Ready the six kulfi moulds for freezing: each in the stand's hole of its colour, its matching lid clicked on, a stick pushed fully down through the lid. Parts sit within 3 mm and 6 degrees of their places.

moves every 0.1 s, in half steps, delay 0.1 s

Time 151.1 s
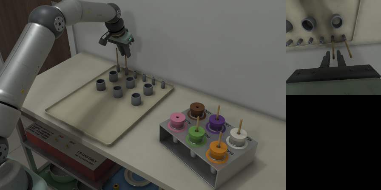C535 R480658553520594528419500558005e430581457

hold
R500496500
R500484500
R500466500
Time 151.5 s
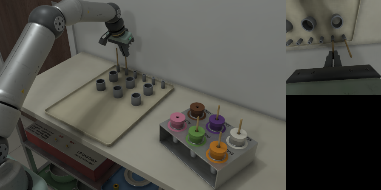C535 R480657553520594528419500558005e430581457

R499438498
R502416491
R513420467
R525438441
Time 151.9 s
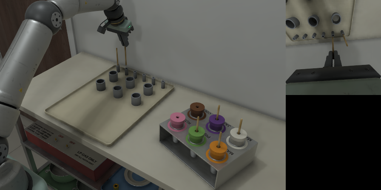C535 R480643551520594528419500558005e429577455

R535460419
R538480408
R539488405
R537488406
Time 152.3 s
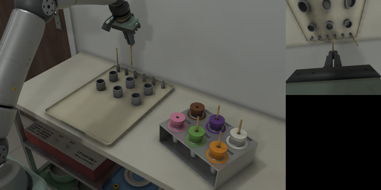C535 R488635533520594528419499558005e430563442

R537488404
R539488403
R539488403
R539488405
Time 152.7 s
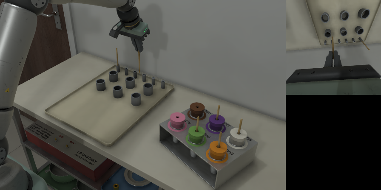C535 R496632512520594528419499558005e431553428

R539486405
R539488405
R539488403
R539488405
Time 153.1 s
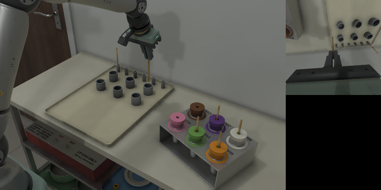C535 R505629490520594528419499558005e432546416

R539488405
R539488405
R539486403
R537488404
